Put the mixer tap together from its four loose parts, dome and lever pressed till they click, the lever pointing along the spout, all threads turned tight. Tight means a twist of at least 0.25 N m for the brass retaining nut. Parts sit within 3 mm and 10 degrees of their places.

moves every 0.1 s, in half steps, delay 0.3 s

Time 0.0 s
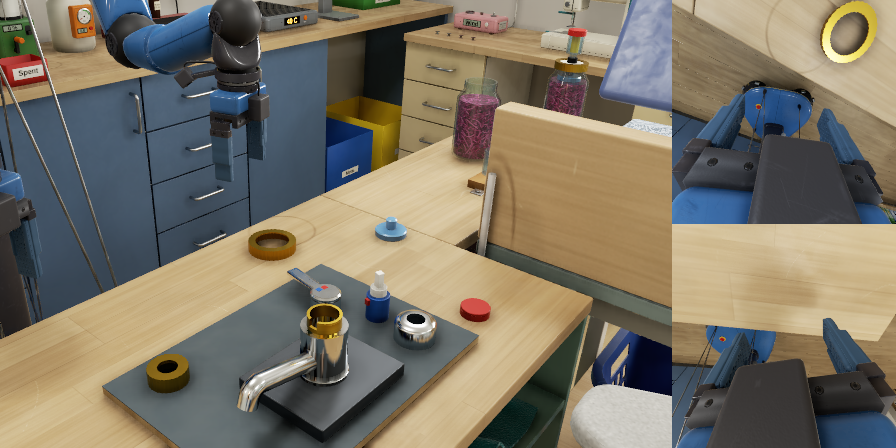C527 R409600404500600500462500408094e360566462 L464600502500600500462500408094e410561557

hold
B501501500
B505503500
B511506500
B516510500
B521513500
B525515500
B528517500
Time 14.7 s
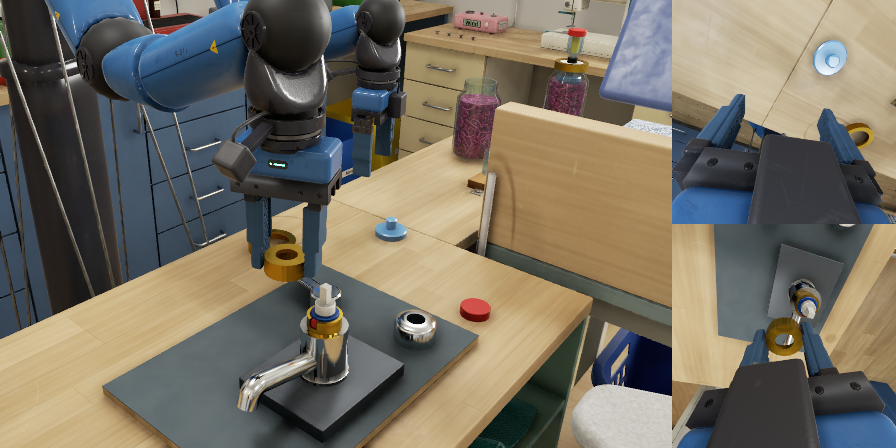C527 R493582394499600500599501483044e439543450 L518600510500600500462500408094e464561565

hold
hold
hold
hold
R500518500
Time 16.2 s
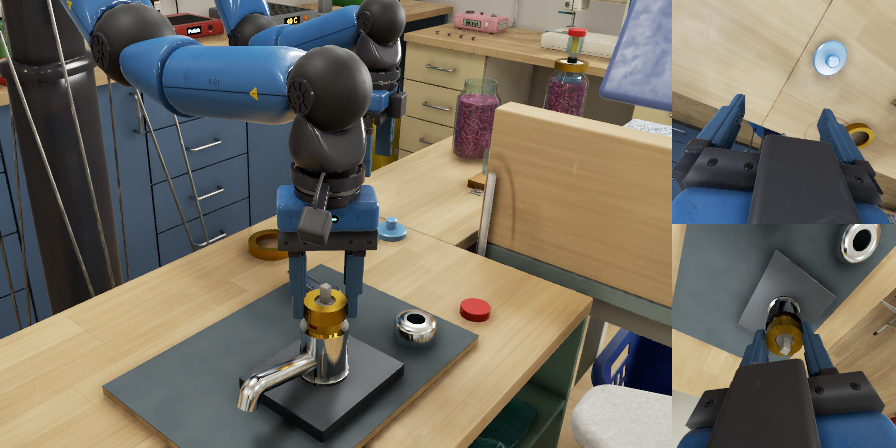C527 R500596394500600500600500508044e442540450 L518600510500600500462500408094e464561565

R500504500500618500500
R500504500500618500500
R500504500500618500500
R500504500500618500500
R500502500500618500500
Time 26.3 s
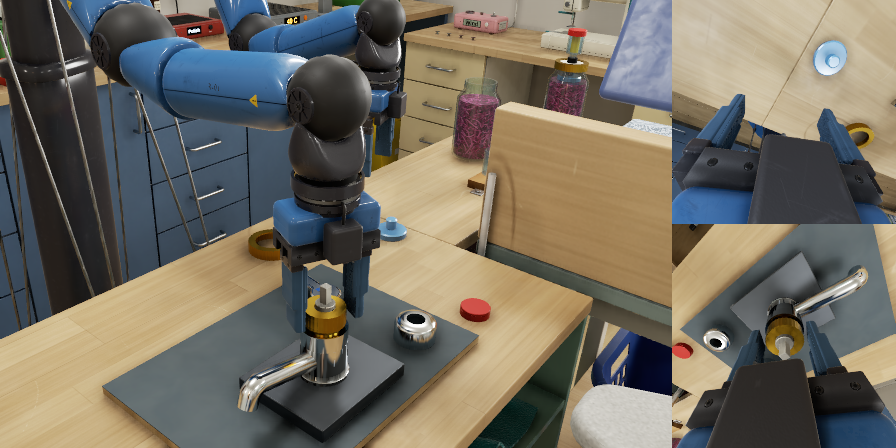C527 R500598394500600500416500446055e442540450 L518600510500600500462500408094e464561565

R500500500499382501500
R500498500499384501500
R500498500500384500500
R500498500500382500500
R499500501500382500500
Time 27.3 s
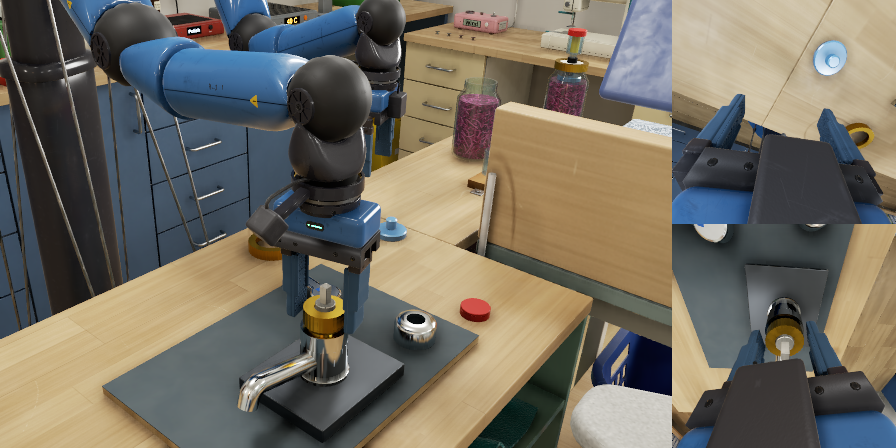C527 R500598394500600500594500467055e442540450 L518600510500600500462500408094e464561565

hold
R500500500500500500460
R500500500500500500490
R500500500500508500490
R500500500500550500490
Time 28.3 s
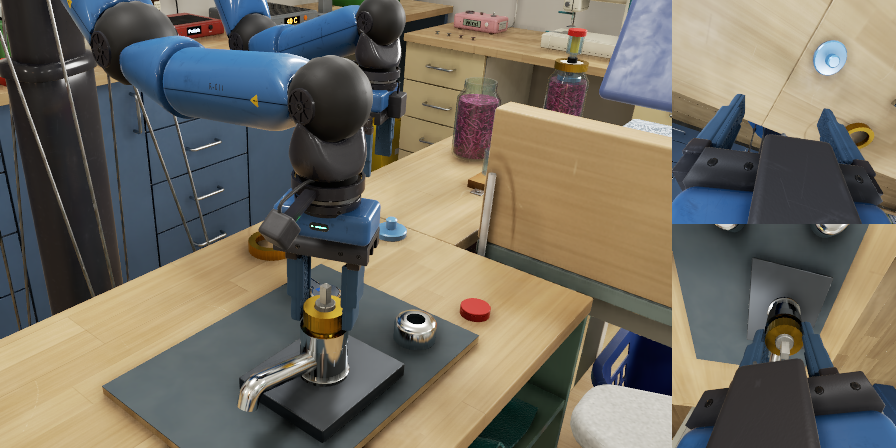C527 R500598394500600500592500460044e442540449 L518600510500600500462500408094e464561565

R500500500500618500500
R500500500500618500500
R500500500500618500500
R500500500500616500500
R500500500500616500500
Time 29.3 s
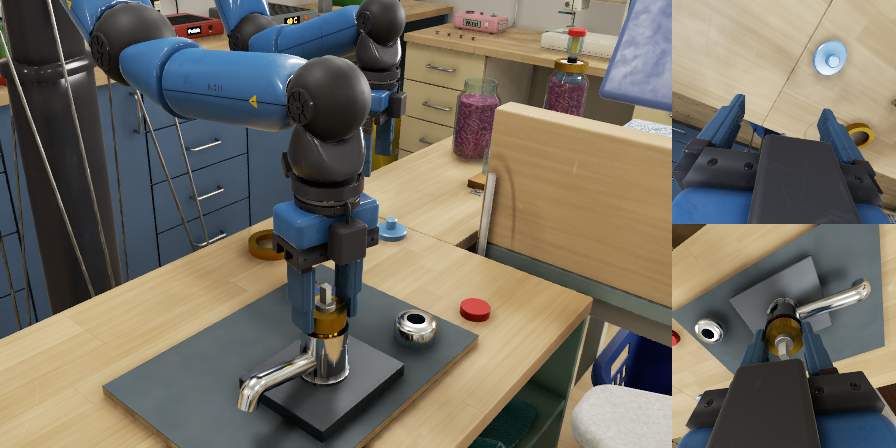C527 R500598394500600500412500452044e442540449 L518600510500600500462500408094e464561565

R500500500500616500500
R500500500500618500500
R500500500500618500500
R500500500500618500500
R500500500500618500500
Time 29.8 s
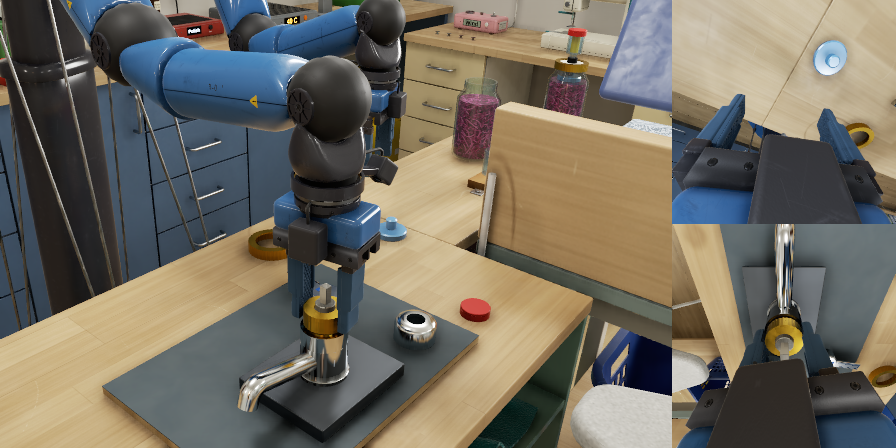C527 R500598394500600500419500558044e442540450 L518600510500600500462500408094e464561565

R500500500500610500500
R500500500500568500500
hold
hold
R500500500500500500500
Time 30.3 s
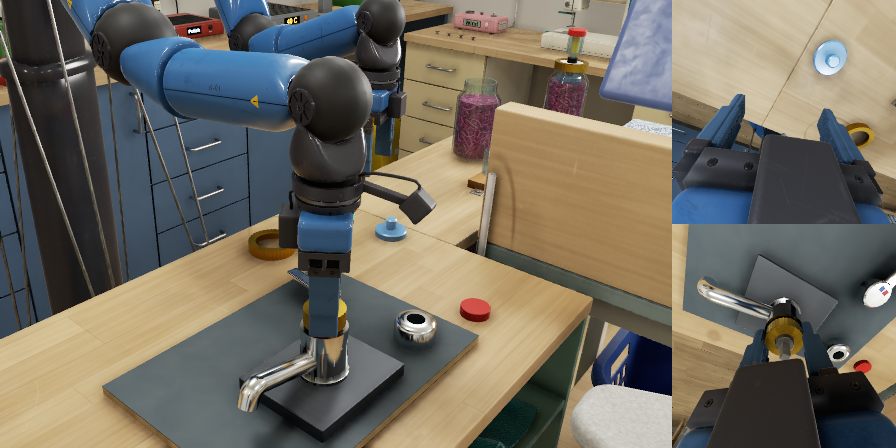C527 R500598394500600500510500600044e442540450 L518600510500600500462500408094e464561565

R500500500500500500511
hold
hold
hold
R499498501500492500500
R499498501500450500500
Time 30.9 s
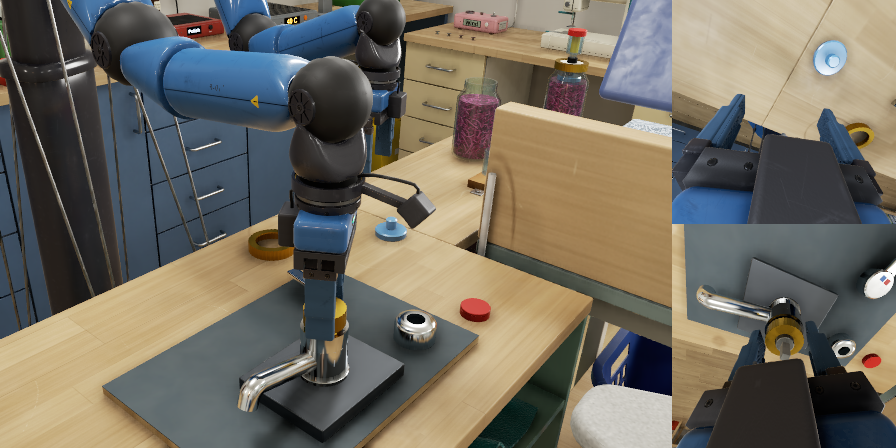C527 R500598394500600500514500599055e442540449 L518600510500600500462500408094e464561565

R499500501500406500500
R500500500500388500500
R500500500500384500500
R500498500500382500500
R500498500500382500500
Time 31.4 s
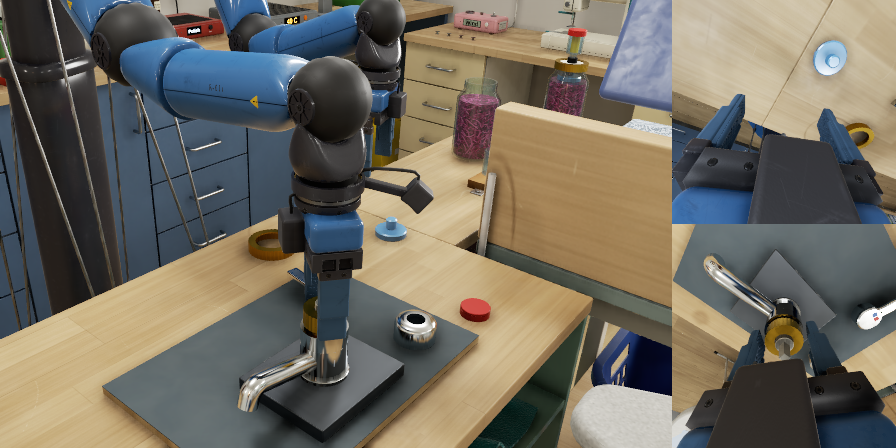C527 R500598394500600500466500594055e442540450 L518600510500600500462500408094e464561565

R500500500500384500500
R499500501501384501500
R499498501501382501500
R500498500500382500500
R500500500500382500500
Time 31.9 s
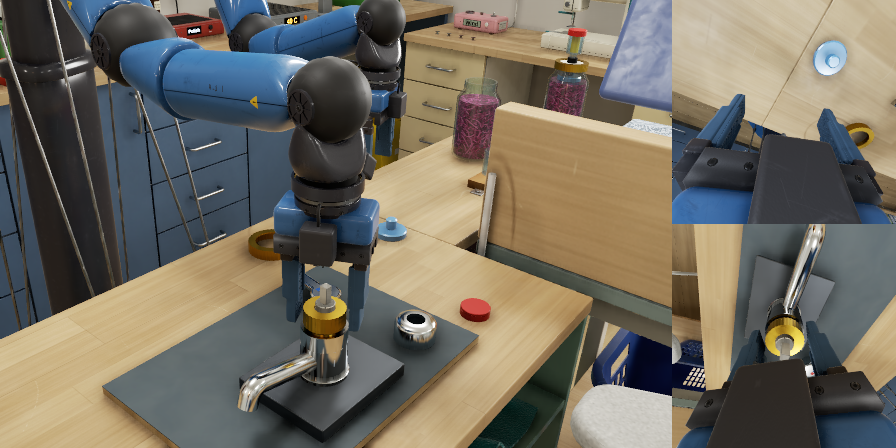C527 R500598394500600500401500511055e442541450 L518600510500600500462500408094e464561565

R500500500500384500500
R500498500500384500500
R500498500500382500500
R499500501500382500500
R499500501500384500500
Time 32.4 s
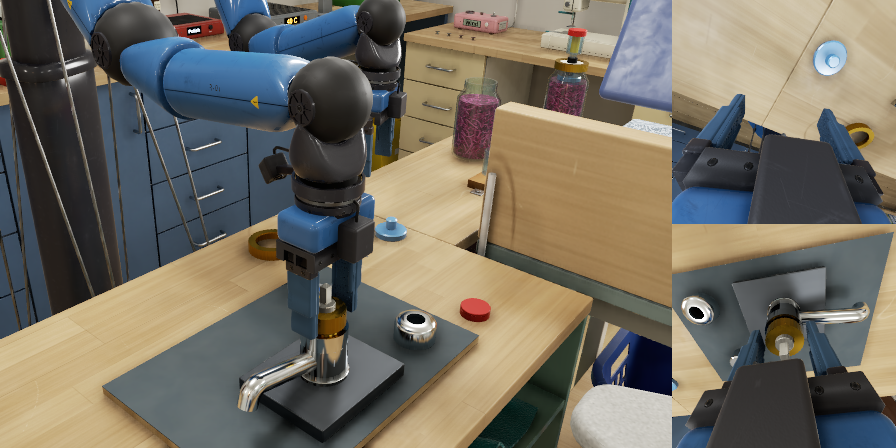C527 R500598394500600500447500415055e442540449 L518600510500600500462500408094e464561565

R500500500500384500500
R500498500500382500500
R500498500500382500500
R500500500500382500500
R500500500500384500500
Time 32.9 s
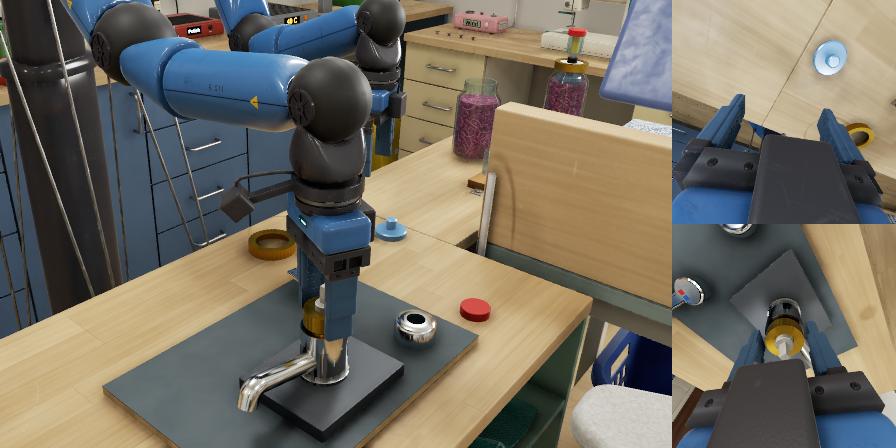C527 R500598394500600500562500422055e442540449 L518600510500600500462500408094e464561565

R499500501500392500460
R499500501500432500460
R500500500500476500460
R500498500
R500498500500500500460
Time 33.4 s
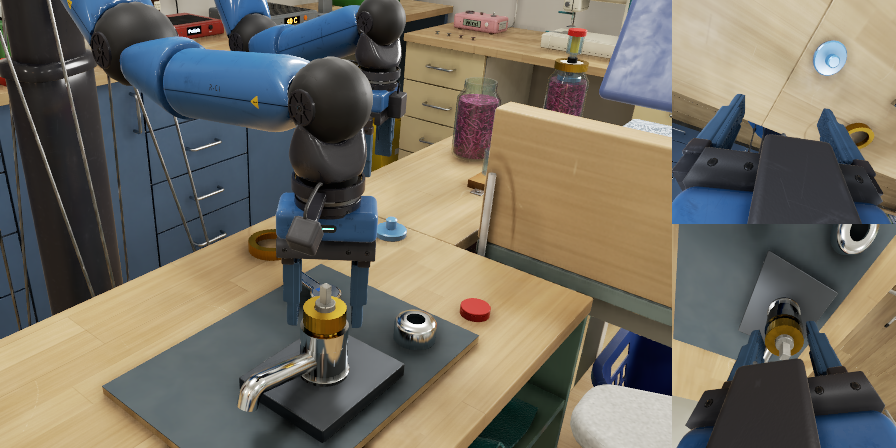C527 R500598394500600500600500503055e442540449 L518600510500600500462500408094e464561565

R500498500500500500490
R500498500500508500490
R500498500500548500490
R500498500500590500500
R500498500500608500500
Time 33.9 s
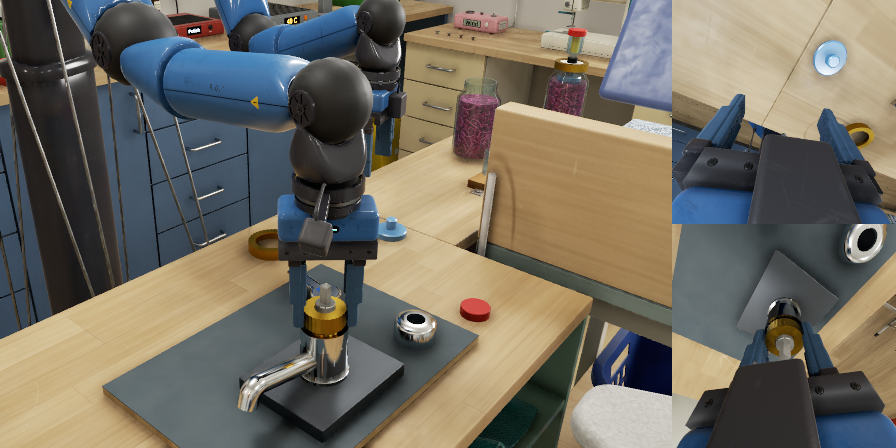C527 R500598394500600500600500506044e442540449 L518600510500600500462500408094e464561565

R500498500500612500500
R500498500500614500500
R500498500500612500500
R500498500500612500500
R500498500500612500500
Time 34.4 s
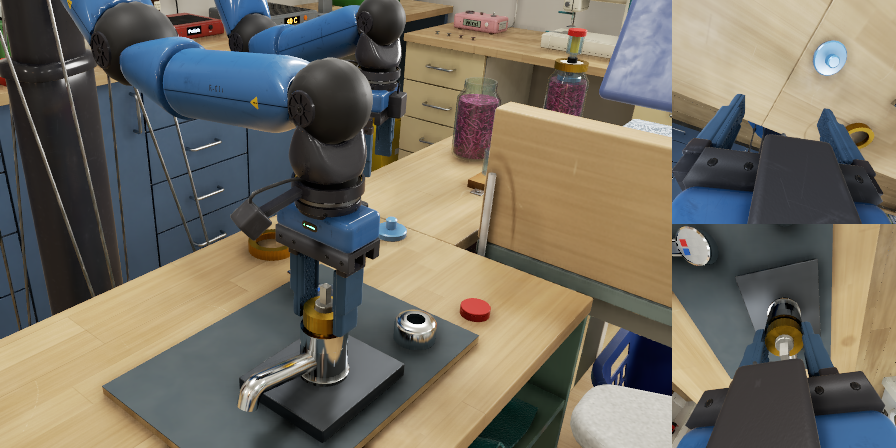C527 R500598394500600500569500427044e442540449 L518600510500600500462500408094e464561565

R499498501500612500500
R499498501500614500500
R499498501500614500500
R499498501500612500500
R499498501500612500500
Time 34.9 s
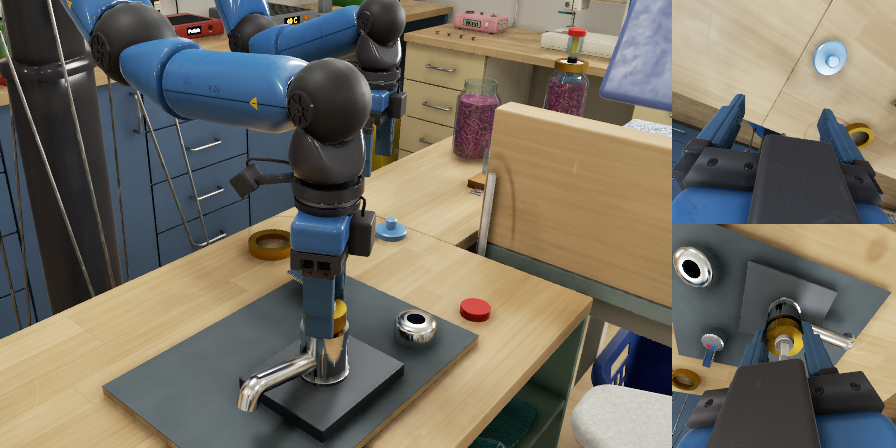C527 R500598394500600500469500405044e442540449 L518600510500600500462500408094e464561565

R499498501500612500500
R499498501500612500500
R500498503500612500500
R500498503500612500500
R499498501500612500500
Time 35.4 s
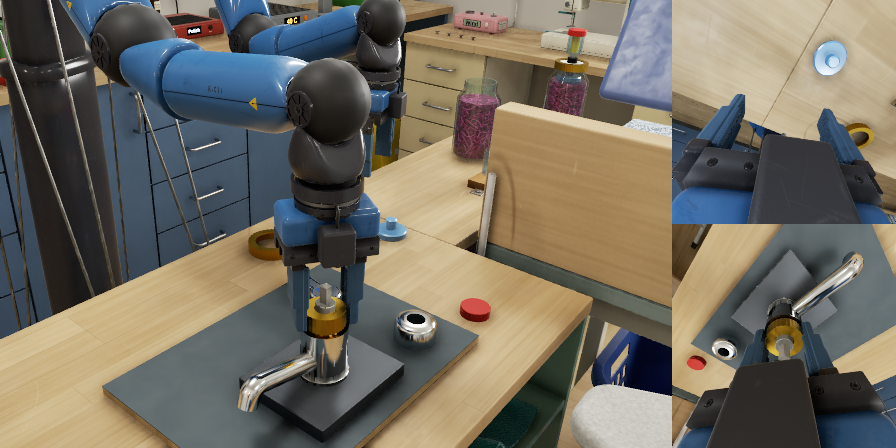C527 R500599394500600500400500492044e442541450 L518600510500600500462500408094e464561565

R499498501500612500500
R500498500500612500500
R501498501500614500500
R501498501500606500500
R499498501500570500500
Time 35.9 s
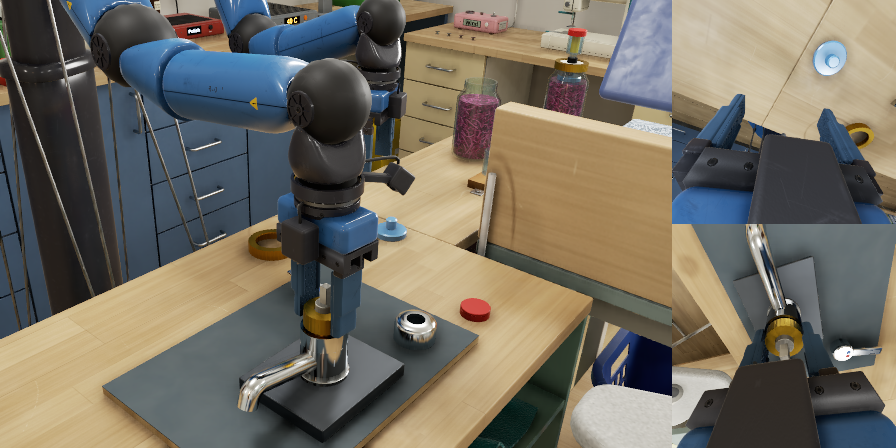C527 R500599394500600500445500584044e442541450 L518600510500600500462500408094e464561565

hold
hold
R499498501500506500500
hold
R499498501500506500516
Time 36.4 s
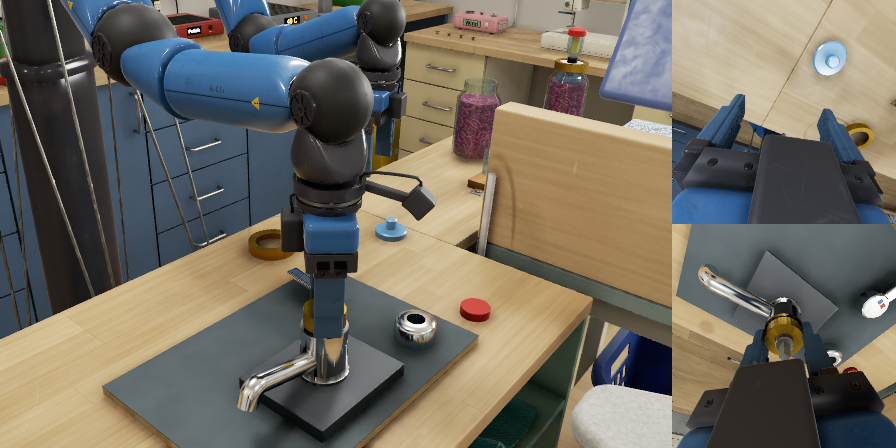C527 R500599394500600500491500600044e442540450 L518600510500600500462500408094e464561565

hold
hold
hold
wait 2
R501476501500486503510
R507456507500468506500
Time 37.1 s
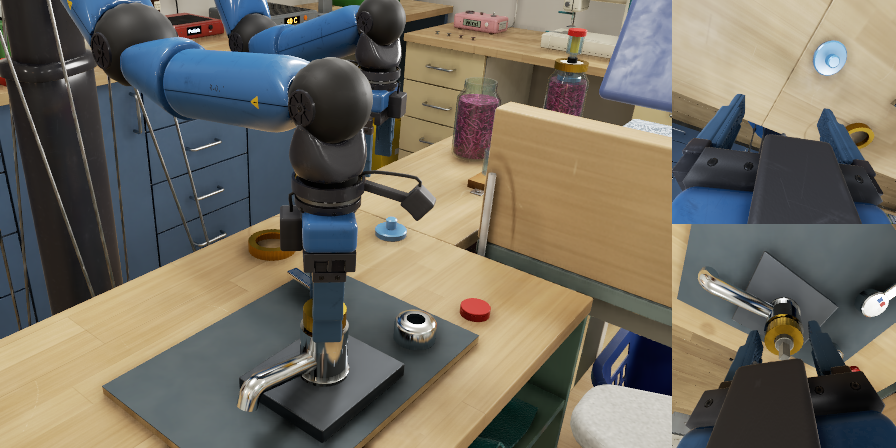C527 R500598394500600500493500600060e442540450 L518600510500600500462500408094e464561565

R522472520497440511500
R536500532494414517500
R546516539490402518500
R550522541486402517500
R553522538484400512500
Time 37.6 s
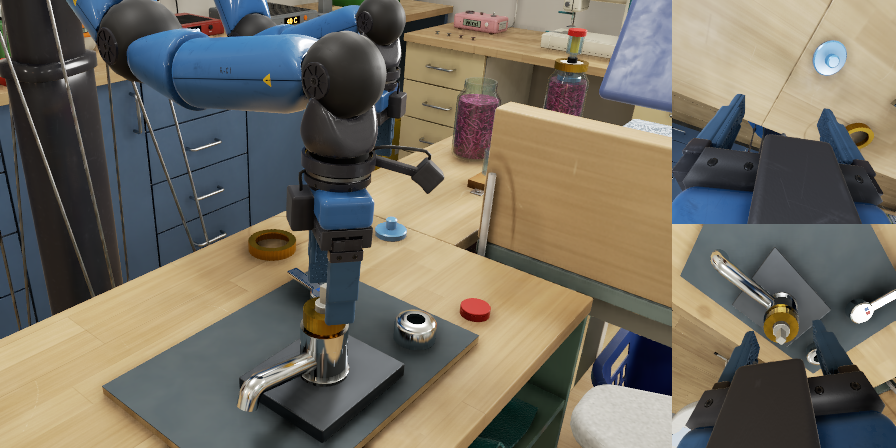C527 R502593396496600498468500595070e445538450 L518600510500600500462500408094e464561565

R553522538483400508500
R554522539480402505500
R556520538480404502500
R552518534483416500500
R540514528486434497500
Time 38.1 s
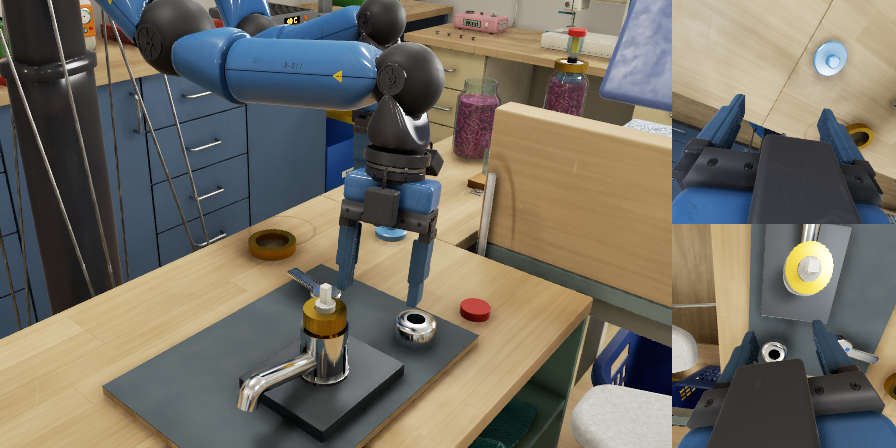C527 R516599407493597477404500529070e451541462 L518600510500600500462500408094e464561565

R522506515493462498500
R507502504499488499500
hold
hold
R499520501507468504500
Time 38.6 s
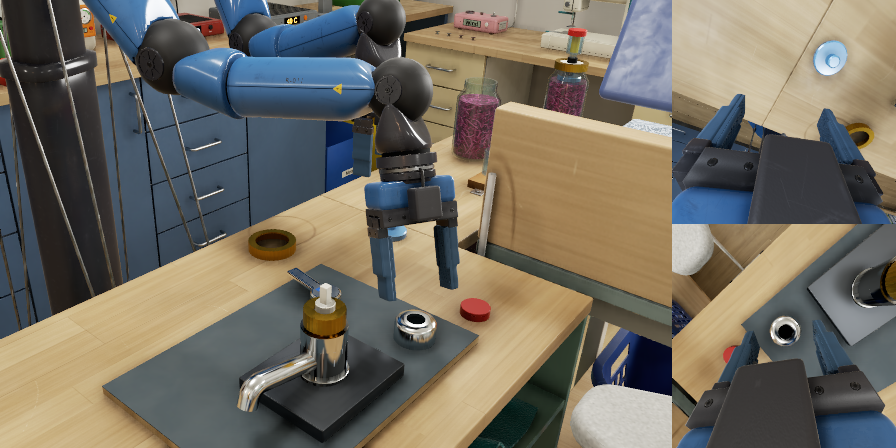C527 R528603415514593465407499462070e448548471 L518600510500600500462500408094e464561565

R500540503513436507500
R497554503514430509500
R499556501511442509460
R499542501506466506460
R501522501501488501460
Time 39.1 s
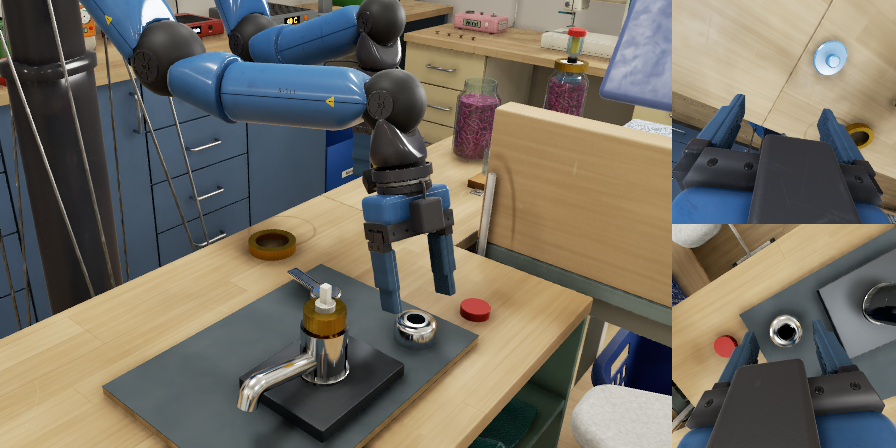C527 R528609416520595476424500436070e446548467 L518600510500600500462500408094e464561565

R500508503
hold
R499498501500500500460
R499500499500500500490
R499500499500500500490
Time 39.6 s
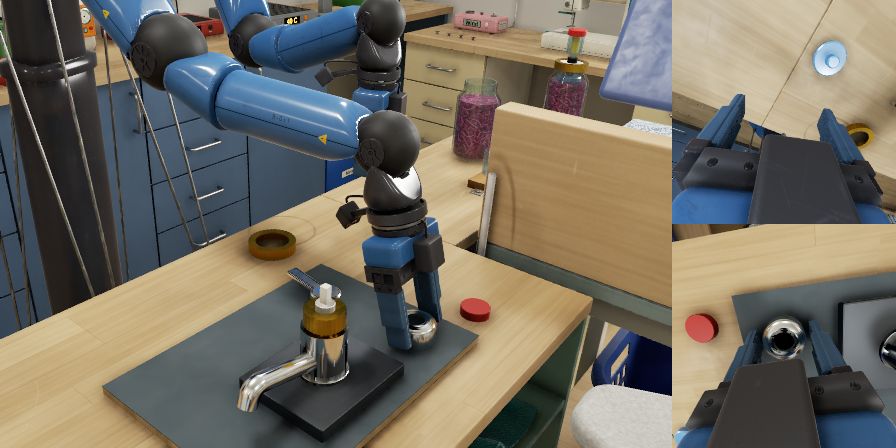C527 R528617416520597484439500420054e448546465 L518600510500600500462500408094e464561565

R500498500500500500490
hold
hold
hold
hold
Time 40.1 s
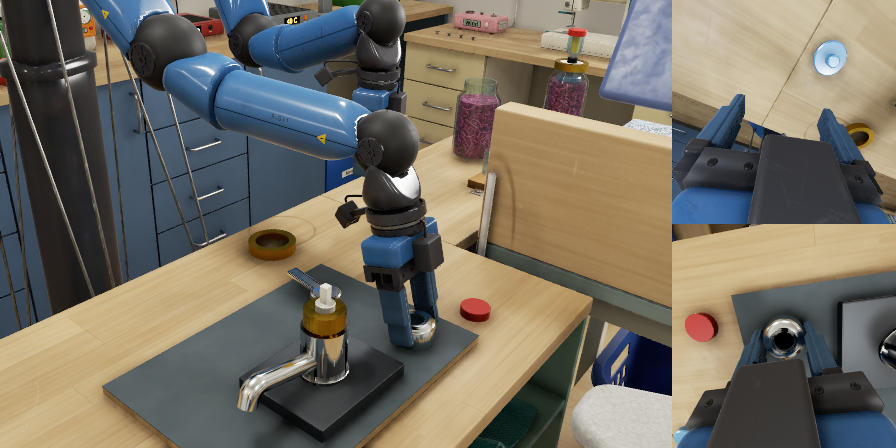C527 R528617416520597484439500420049e448546465 L518600510500600500462500408094e464561565

hold
R499478499
R494452497500502500500
R479432484500514500500
R460422469500524500500
R450414462500530500500
R447414459500532500500
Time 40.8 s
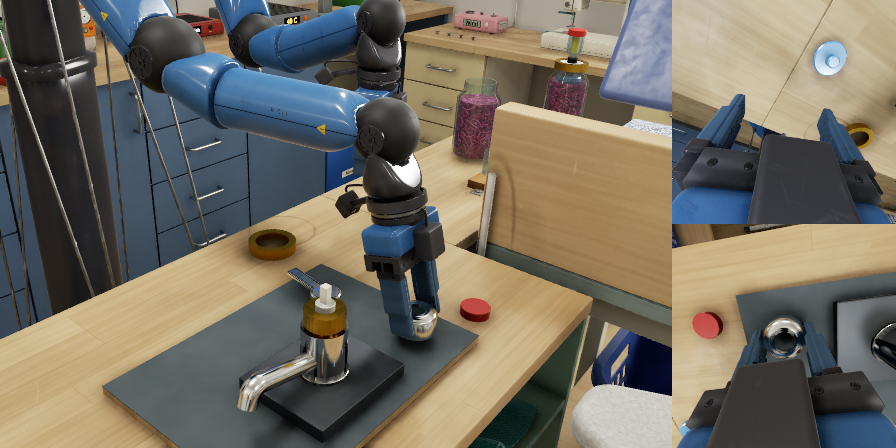C527 R527612416521597484439500421049e447547465 L518600510500600500462500408094e464561565

R447414459501532501500
R446420458501532501500
R440444452499532501500
R437470452499532501500
R448494461500524500500
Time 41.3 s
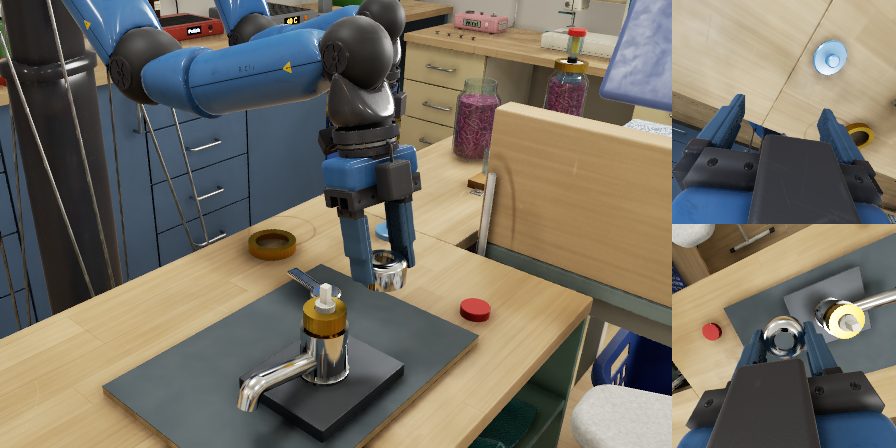C527 R515589406516597480420501440049e441550463 L518600510500600500462500408094e464561565

R465506472500514500500
R482508487
R494504497500502500500
hold
hold
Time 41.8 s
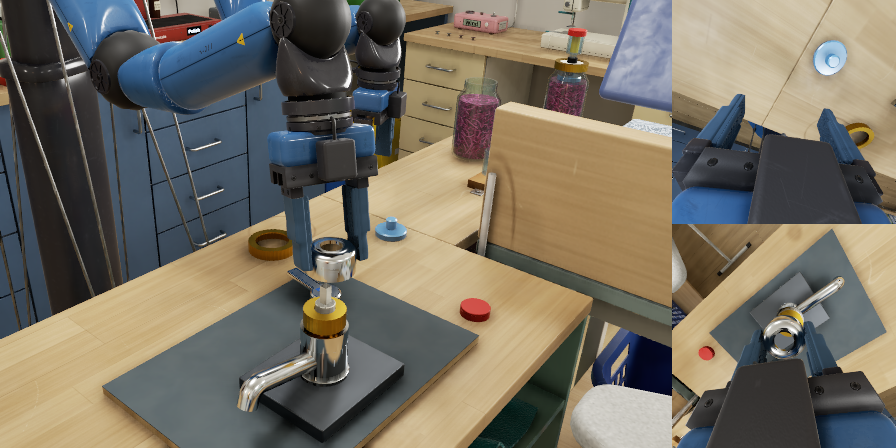C527 R501582395510597476408500461049e437550458 L518600510500600500462500408094e464561565

R500518500
R500536500
R499540501
R500536500
R500528500
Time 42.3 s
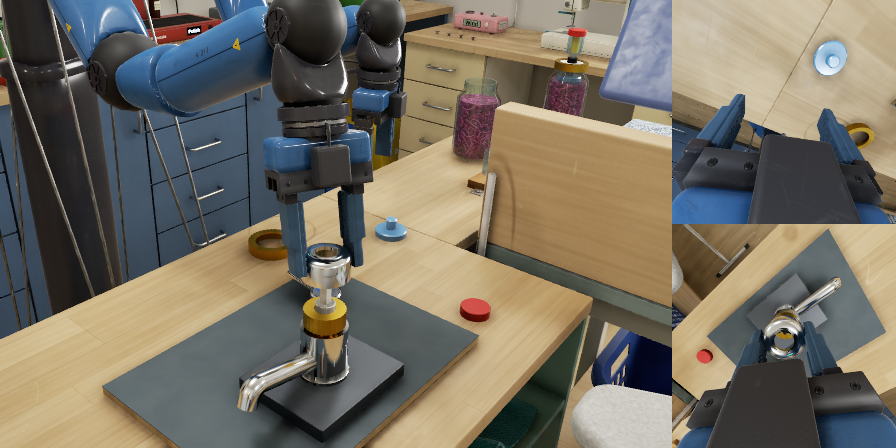C527 R500584394510597476408500462049e437551458 L518600510500600500462500408094e464561565

R500518500
R500508500
R499502501
hold
hold
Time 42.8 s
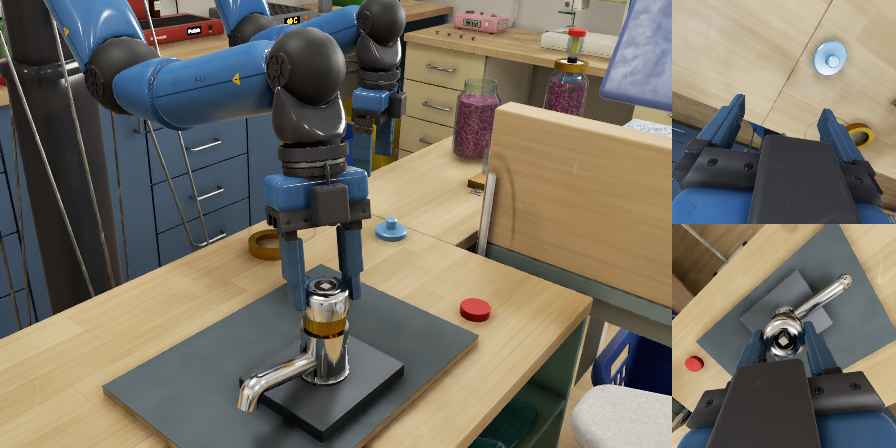C527 R500593394510597476408500462049e435552459 L518600510500600500462500408094e464561565

R500510500
R500522500
R500524500
R499524501
R500524503
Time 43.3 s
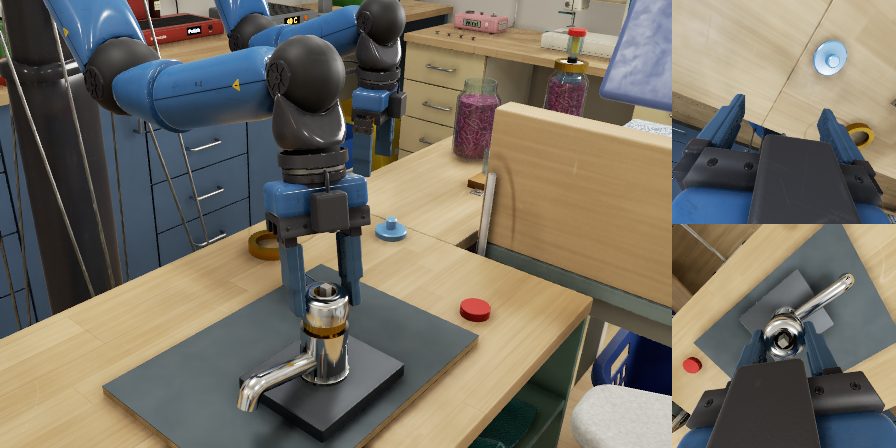C527 R500595394510597476408500462049e435553460 L518600510500600500462500408094e464561565

R499532501
R499542501
R499550501
R499550501
hold
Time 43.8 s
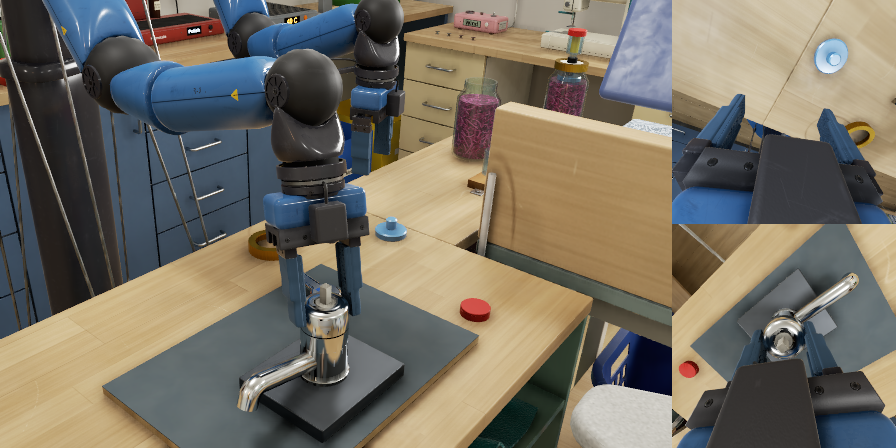C527 R500597394511596474408501462049e435553460 L518599511500600500462500408094e464561565

hold
R499528501
R499510501
R500502503
R500498503
hold
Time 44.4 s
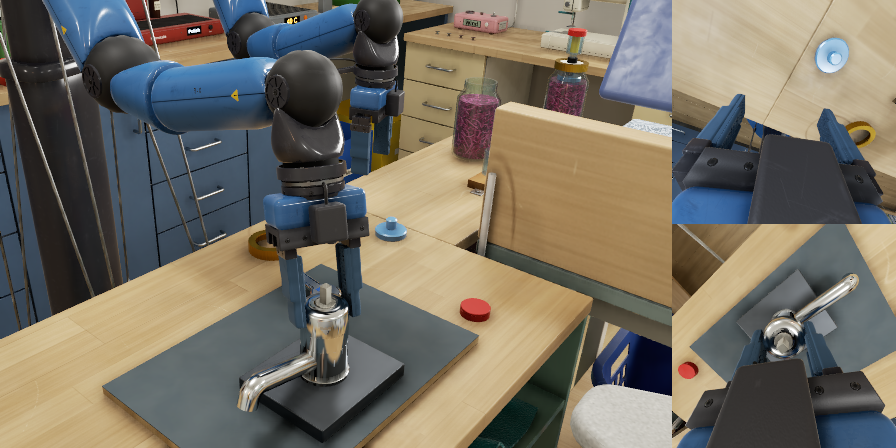C527 R500598394511596474408500462049e435553460 L518600511500600500462500408094e464562565

hold
R500496503
hold
hold
hold
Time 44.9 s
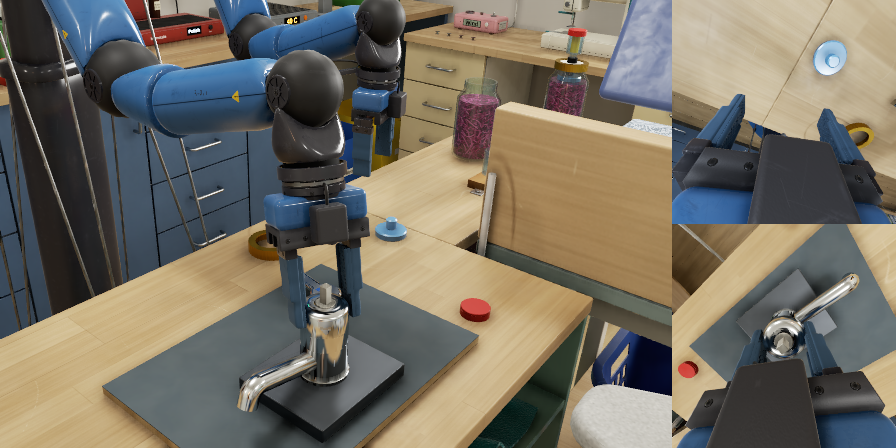C527 R500598394511596475408500462049e434553460 L518600510500600500462500408094e464562565

R500496503503500503517
hold
hold
hold
R499500501
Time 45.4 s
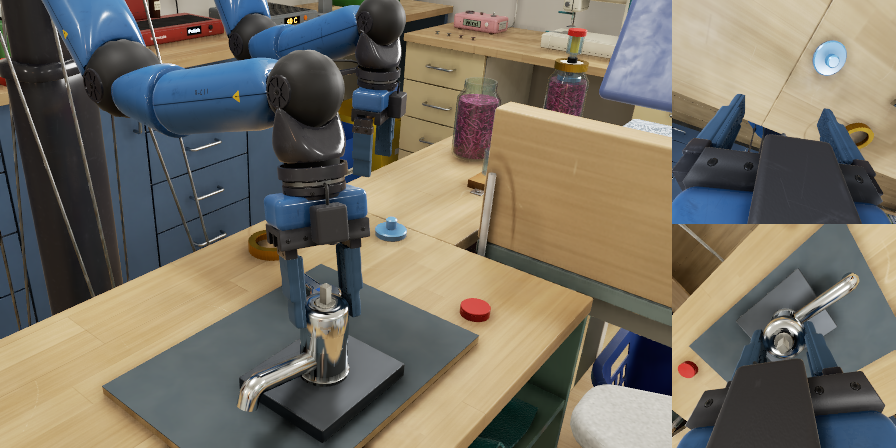C527 R500598394511596475408500462053e434553460 L518600510500600500462500408094e464561565

hold
hold
hold
hold
R500478503501498499494
R500460511503496500500
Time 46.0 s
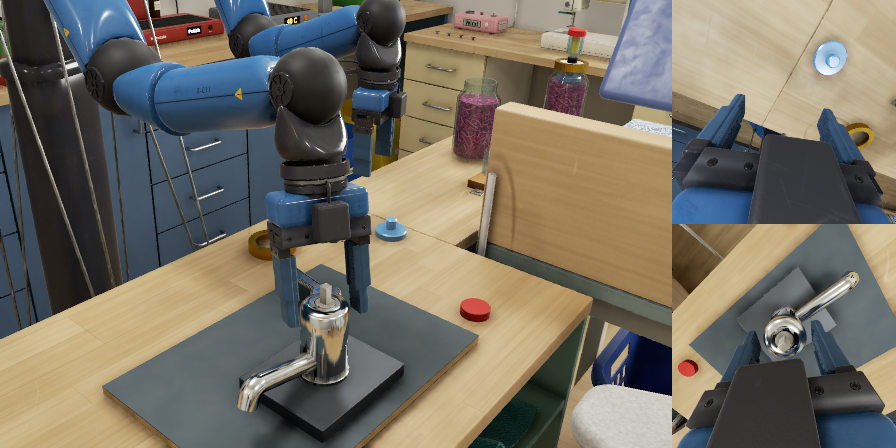C527 R500597394510597476408500462066e435553460 L518600510500600500462500408094e464561565

R499480545510488504500
R498512582515482507500
R498530599517478509500
R498538605518478510500
R499538600518480510500
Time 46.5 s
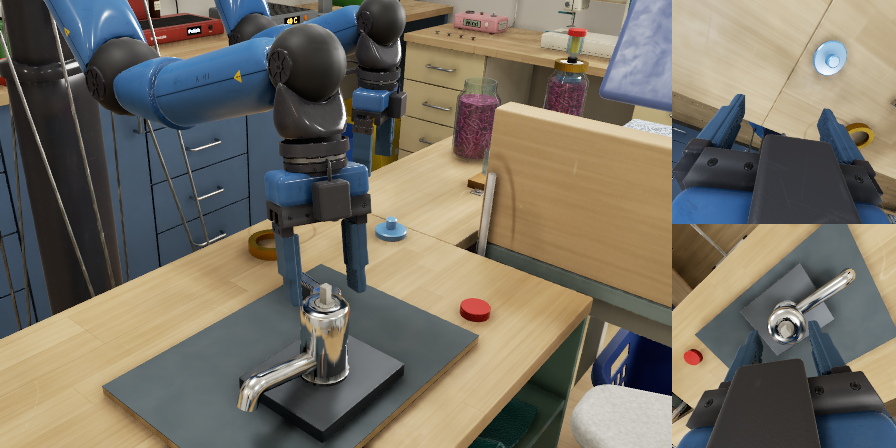C527 R500593399510598480409500458060e435553461 L518600510500600500462500408094e464561565

R500534589515480510500
R499526568511484509500
R498516544508490506500
R498508521
hold
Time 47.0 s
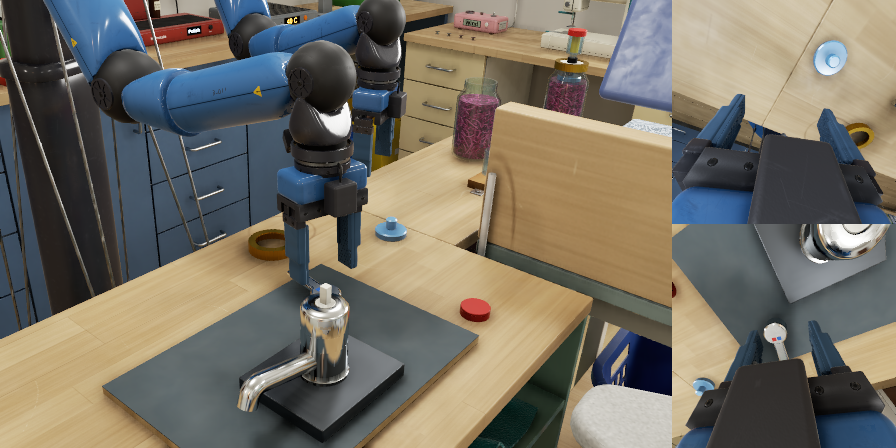C527 R499602425502600496420500440060e432559471 L518600510500600500462500408094e464561565

hold
hold
R503520500
R504544499
R504554499
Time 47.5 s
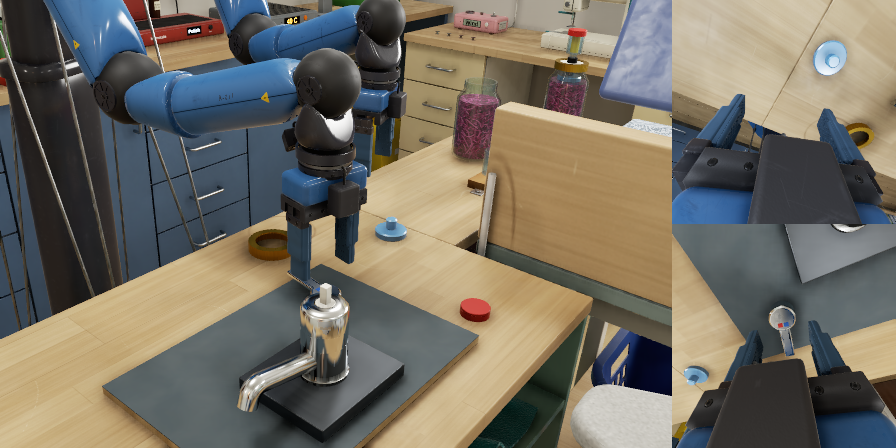C527 R499604431500600500423500437060e432560473 L518600510500600500462500408094e464561565

R503552497500500500460
R501538499500500500460
R500520500499500499460
R500506500
R500502500500500500460
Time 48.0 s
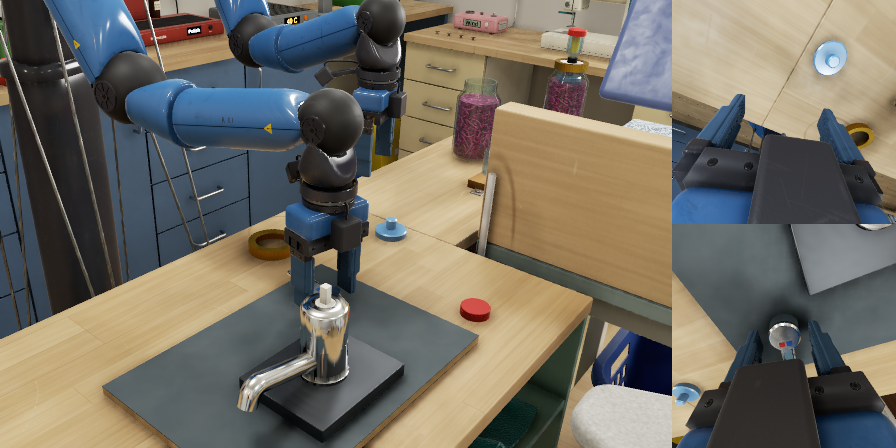C527 R500616431499600500423500437060e432560473 L518600510500600500462500408094e464561565

R500500500500500500460
R500500500500500500490
R500500500500500500490
R500500500500500500490
hold
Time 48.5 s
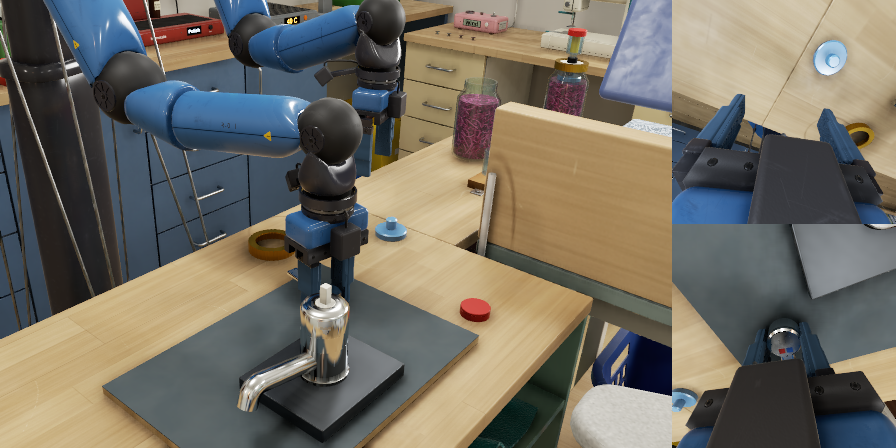C527 R500618431500600500423500437039e432560473 L518600510500600500462500408094e464561565

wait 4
R500472497500496500500
R499444490500486500500
R499426467500452500500
R498418446500416500500
R498416438500402500500
R499418435500398500500
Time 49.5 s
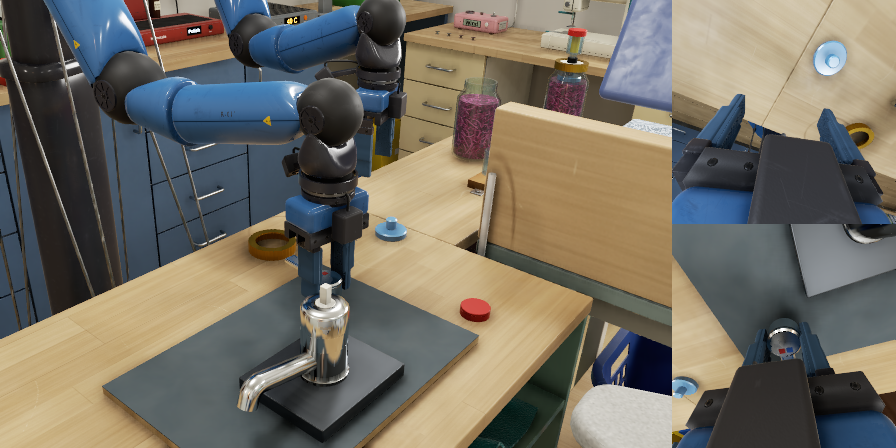C527 R500610429500600500429500429039e432560472 L518600510500600500462500408094e464561565

R499418435501398501500
R499420435499398501500
R499444429497400500500
R497472425500404500500
R497494433500422500500
